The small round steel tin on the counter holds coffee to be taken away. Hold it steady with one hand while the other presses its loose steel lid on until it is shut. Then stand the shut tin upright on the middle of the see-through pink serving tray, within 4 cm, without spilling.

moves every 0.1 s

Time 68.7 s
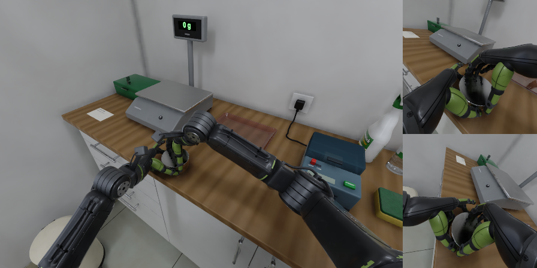C537 R478610363486599496456497590090t515494625i522599625m504599625r487593622l473593608e562592315 L475616361573561530535504406096t516496626i527357597m506402625r490460558l479460552e417619261

hold
hold
Rt501540501r501497500
Lt500481500m500520499
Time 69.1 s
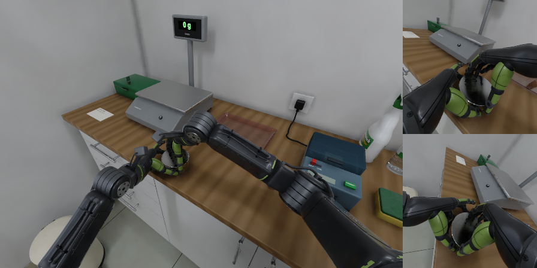C537 R478610362486599496456497590090t515494625i522599625m504599625r487593622l473593608e562592315 L475616361573562530535504406096t516495626i527357597m506402625r490460558l479460552e417619261

Lt500496500m500505500
R501499499500501500500 L501498498t500501500i500499499m500499500
Lt500503500i500498498m500497500
R500499499501500500500 L498497498t500507500i499499500m500495500r500500501l500500501
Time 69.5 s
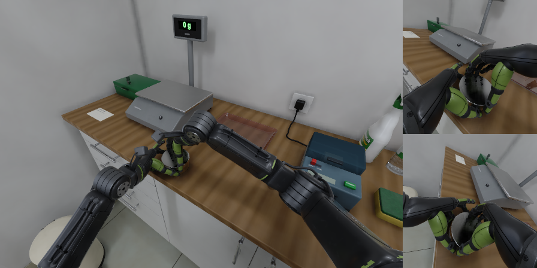C537 R478610362486599495456498590090t516494625i522599625m504599625r488593621l473593608e562592315 L476616360573562530534504406096t516498626i527355595m506398625r490460558l479460552e417619261

L490494496t500512498i498512513m500493500r500500503
L480490492t500511498i498525522m500495500r500501504l500500504
L470485488i498527521m500498500
R500497499 L465478486500500502500t499504499m500501500r500500502
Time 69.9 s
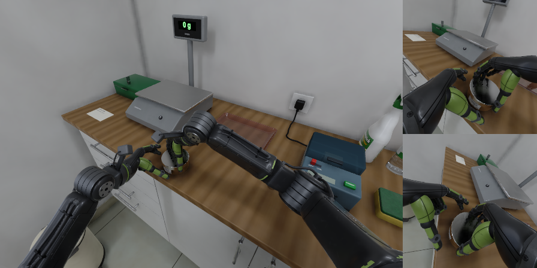C537 R478610362486599496456497590090t516494625i522599625m504599625r488593621l473593608e562592315 L466611357573562530535504406096t516510624i525381618m506393625r490461562l478460556e411618258

R500490499t499539501i499476502m500488500r500495500 L464469486497500506500i499514507r500500502l500500502
R502482500 L468463487495500509500i499510505
R505473502 L473461489494500511500r500500502l500500502
R512472506 L478463491494500512500i500504502
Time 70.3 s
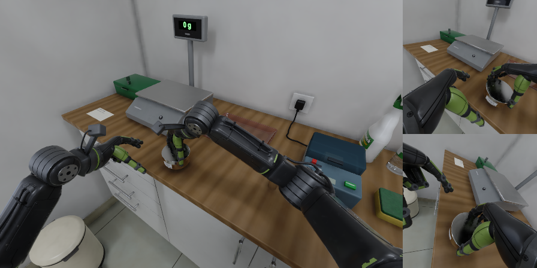C537 R479604363486599496456497590090t515495625i521599625m504599625r487593621l473593608e562589316 L453598352565571526535503406096t515512623i524392623m506394625r490461564l478460558e399608261

R522476513 L483468492494500511500r500499502l501501502
R532485520500501500500 L487474493495500508500
R539492525 L490480495496500506500
R542497527500501500500 L493486497498500505500
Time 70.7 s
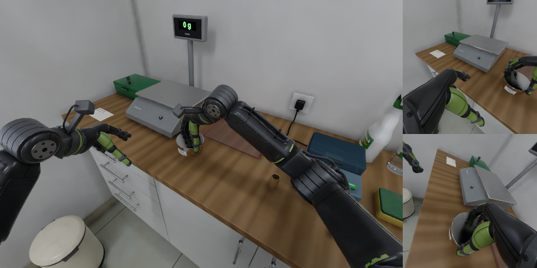C537 R493597372486599496457497590090t515495625i521599625m504599625r487593621l473593608e568585317 L446586349555581521535500406096t515512623i524395624m506394625r491460566l479461560e395598267

R543498528 L497493498
R543498528
R543498528501501500500
R543499528
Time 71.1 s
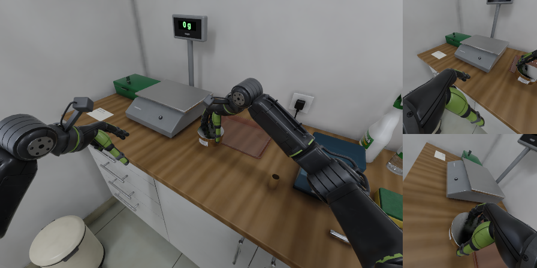C537 R511597385486599496458497591090t515495625i521599625m504599625r487593621l473593608e577583315 L445586349554582520535501406096t515512623i524395624m506394625r491460566l479461560e394596268

R543498528
R543498527500501499500
R542499527
R541500526500501500500
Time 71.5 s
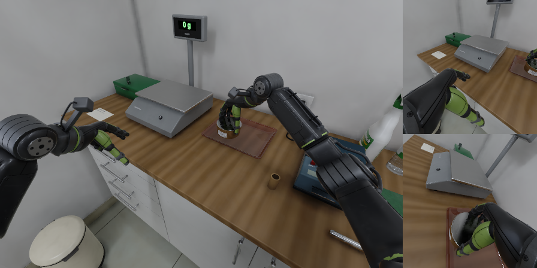C537 R529597397486599496458498591090t515495625i521599625m504599625r487593621l473593608e581579315 L445586349554582520535501406096t515512623i524395624m506394625r491460566l479461560e394596268

R539501525501501500500
R533505521t500538501r501496500
R523511515501501500500
R514516509
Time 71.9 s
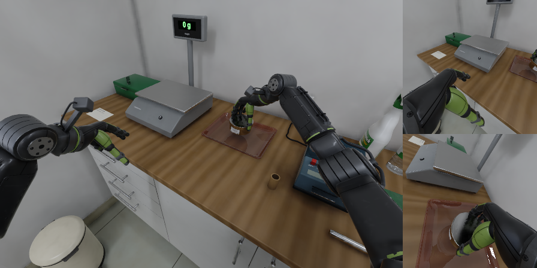C537 R541600405485599497459497591090t515495625i521599625m504599625r487593621l473593608e580575316 L445586349554582520535501406096t515512623i524395624m506394625r491460566l479461560e394596268

R507518504
R503517500
R501513499
R501507499
